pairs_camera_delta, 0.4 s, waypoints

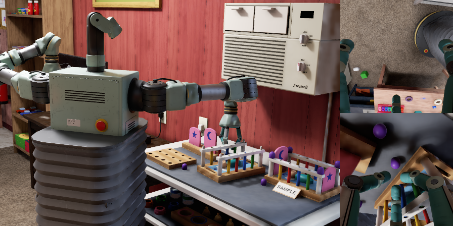R 264 153 1949, -5 100 4, 55 6 -83, 19, tips 0 -20 145, 14 8 144, -14 8 144. L -539 -86 2002, -2 97 22, 97 8 -25, 142, tips 0 82 147, 71 -41 147, -71 -41 147. Base. Camera 669, 2 -97 -23

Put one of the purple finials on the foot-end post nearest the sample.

R: position x=+0 y=+28 z=+6 rotation rx=-0.6 ry=+0.1 rz=-0.5 grip=+11 thumb thumb_x=+0 thumb_y=-3 thumb_z=+2 index index_x=+6 index_y=+4 index_z=+2 middle middle_x=-6 middle_y=+4 middle_z=+2 | L: position x=+0 y=+0 z=+0 rotation rx=+0.0 ry=+0.0 rz=-0.1 | base forward=+0 left=+0 turn_left=+0.0
